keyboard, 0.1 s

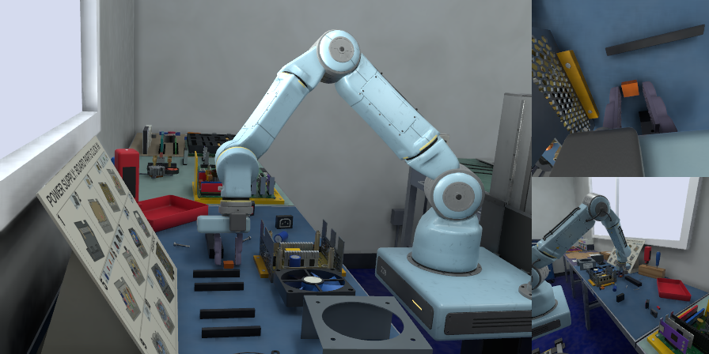R -41 394 1012, 4 97 -23, -99 0 -17, 29. Base. Camera 411, 1 21 98, 100 -6 0

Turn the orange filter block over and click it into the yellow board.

> w1 k4 l1
